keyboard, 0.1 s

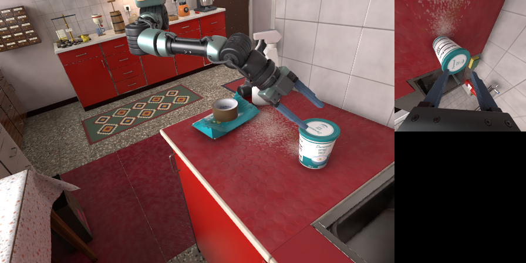R 237 333 495, 70 70 -14, 67 -59 44, 54. Camera 492, -8 57 82, 99 14 0

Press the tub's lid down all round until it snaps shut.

> d3 f1 k2 e2 j2 z5
